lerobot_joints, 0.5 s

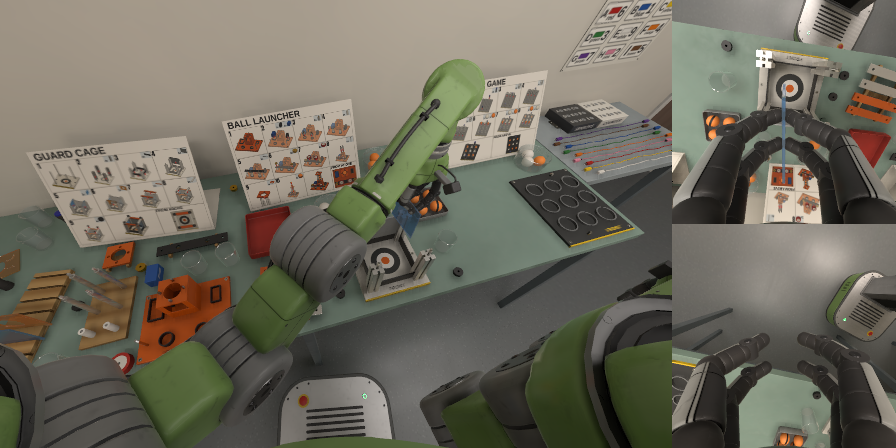R joints 70 -7 97 26 114 155 -75, 228 -614 190, 0 0 -100, -47 88 0, 29, tips 19 -23 146, 18 23 147, -18 23 147, -18 -23 147. L joints -45 44 61 10 65 -154 38, 478 -202 273, -1 1 -100, -32 95 1, 0, tips 19 6 146, 18 -7 146, -18 -7 146, -18 7 145. Torso joints 709. Base. Camera 105 -8 726, 58 -4 -81, -6 -100 0
{"right_j1.pos": 70.5, "right_j2.pos": -6.9, "right_j3.pos": 96.7, "right_j4.pos": 25.8, "right_j5.pos": 113.7, "right_j6.pos": 155.3, "right_j7.pos": -74.8, "right_grip.pos": 23, "right_thumb_x.pos": 18.7, "right_thumb_y.pos": -22.7, "right_thumb_z.pos": 146.4, "right_index_x.pos": 18.4, "right_index_y.pos": 22.7, "right_index_z.pos": 146.7, "right_middle_x.pos": -18.4, "right_middle_y.pos": 23.0, "right_middle_z.pos": 146.6, "right_ring_x.pos": -18.4, "right_ring_y.pos": -23.0, "right_ring_z.pos": 146.7, "left_j1.pos": -45.2, "left_j2.pos": 43.9, "left_j3.pos": 60.8, "left_j4.pos": 9.8, "left_j5.pos": 64.8, "left_j6.pos": -153.7, "left_j7.pos": 38.4, "left_grip.pos": 0, "left_thumb_x.pos": 18.5, "left_thumb_y.pos": 5.9, "left_thumb_z.pos": 146.1, "left_index_x.pos": 18.4, "left_index_y.pos": -7.5, "left_index_z.pos": 146.0, "left_middle_x.pos": -18.4, "left_middle_y.pos": -6.6, "left_middle_z.pos": 145.9, "left_ring_x.pos": -18.4, "left_ring_y.pos": 7.0, "left_ring_z.pos": 145.5, "t1.pos": 709.4, "forward.pos": 0.0, "left.pos": 0.0, "turn_left.pos": 0.0}

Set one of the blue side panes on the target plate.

{"right_j1.pos": 70.5, "right_j2.pos": -6.9, "right_j3.pos": 96.9, "right_j4.pos": 25.7, "right_j5.pos": 113.3, "right_j6.pos": 155.7, "right_j7.pos": -75.1, "right_grip.pos": 23, "right_thumb_x.pos": 18.0, "right_thumb_y.pos": -23.3, "right_thumb_z.pos": 147.0, "right_index_x.pos": 18.4, "right_index_y.pos": 22.7, "right_index_z.pos": 146.7, "right_middle_x.pos": -18.4, "right_middle_y.pos": 23.4, "right_middle_z.pos": 146.2, "right_ring_x.pos": -18.4, "right_ring_y.pos": -23.0, "right_ring_z.pos": 147.2, "left_j1.pos": -49.5, "left_j2.pos": 47.3, "left_j3.pos": 50.6, "left_j4.pos": 15.3, "left_j5.pos": 61.2, "left_j6.pos": -149.4, "left_j7.pos": 32.9, "left_grip.pos": 0, "left_thumb_x.pos": 18.4, "left_thumb_y.pos": -17.6, "left_thumb_z.pos": 131.8, "left_index_x.pos": 18.4, "left_index_y.pos": 26.4, "left_index_z.pos": 123.7, "left_middle_x.pos": -18.4, "left_middle_y.pos": 25.5, "left_middle_z.pos": 124.6, "left_ring_x.pos": -18.4, "left_ring_y.pos": -23.1, "left_ring_z.pos": 126.4, "t1.pos": 708.5, "forward.pos": 0.0, "left.pos": -0.2, "turn_left.pos": 0.0}
